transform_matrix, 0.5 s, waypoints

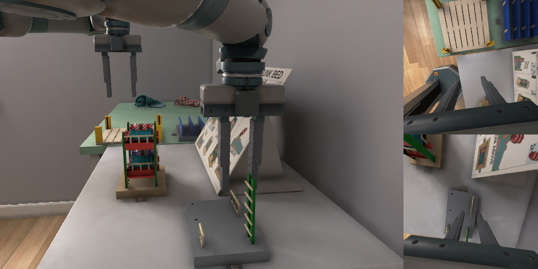R 655 -175 880, -1 0 -100, 100 0 -1, 37. L 412 299 987, 0 0 -100, 100 0 0, 60. Base. Camera 527 -668 1085, 13 96 -23, 99 -13 0
right matrix: 0.000 1.000 -0.007 0.655 1.000 0.000 0.003 -0.175 0.003 -0.007 -1.000 0.880; gripper: 0.037
left matrix: 0.003 1.000 -0.001 0.412 1.000 -0.003 0.001 0.299 0.001 -0.001 -1.000 0.987; gripper: 0.060
base: 0.000 0.000 0.000

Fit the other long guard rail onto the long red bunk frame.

right matrix: 0.000 1.000 -0.003 0.655 1.000 0.000 0.001 -0.175 0.001 -0.003 -1.000 0.874; gripper: 0.029
left matrix: 0.003 1.000 0.000 0.412 1.000 -0.003 0.002 0.299 0.002 0.000 -1.000 0.987
